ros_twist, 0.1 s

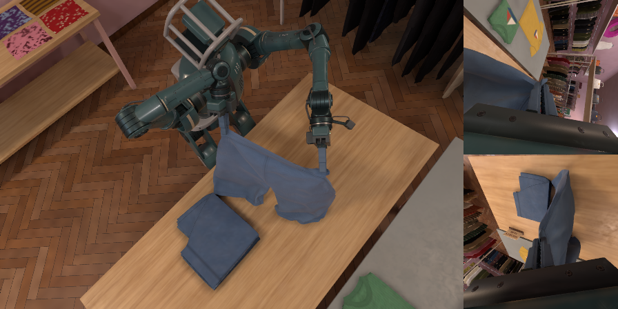R 304 -189 1221, 35 -39 -85, -22 85 -48, 4. L 636 -102 1224, 59 -69 -40, 10 -43 90, 4. Base. Camera 817 -534 2135, -41 28 -87, 72 68 -12

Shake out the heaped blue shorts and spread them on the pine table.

right_twist: {linear: {x: -0.013, y: 0.085, z: -0.070}, angular: {x: -0.02, y: 0.12, z: -0.08}}
right_gripper: {position: 0.006}
left_twist: {linear: {x: -0.007, y: 0.060, z: -0.067}, angular: {x: 0.12, y: 0.02, z: -0.02}}
left_gripper: {position: 0.000}
cmd_vel: {linear: {x: 0.000, y: 0.000}, angular: {z: 0.00}}
